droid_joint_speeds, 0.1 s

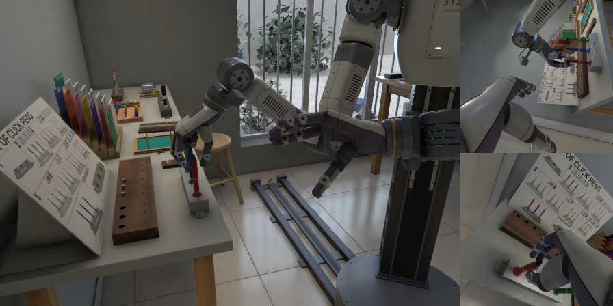R joints 20 9 42 109 -15 -93 7, 443 -561 123, 0 -1 -100, 54 -84 0, 23, tips 15 28 124, 24 66 125, 6 66 125, -10 40 66, -22 39 60. L joints 53 -6 -61 63 108 -32 -110, 563 -299 208, 48 -71 -52, 51 71 -49, 96, tips 15 12 123, 21 -106 124, 4 -106 125, -13 -107 122, -28 -104 102. Torso joints 717. Base. Camera 1085 -207 453, -85 -35 -39, -36 93 -4

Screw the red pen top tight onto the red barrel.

[-0.03, 0.11, 0.02, -0.03, 0.30, -0.06, -0.17, 0.76, 0.000, 0.000, 0.000, 0.000, 0.000, 0.000, 0.000, 0.000, 0.000, 0.000, 0.000, 0.000, 0.000, 0.000, 0.000, 0.00, -0.01, 0.00, -0.01, 0.00, 0.00, -0.01, 0.00, 0.000, 0.000, 0.000, 0.000, 0.000, 0.000, 0.000, 0.000, 0.000, 0.000, 0.000, 0.000, 0.000, 0.000, 0.000, 0.001, 0.000, 0.000, 0.00]
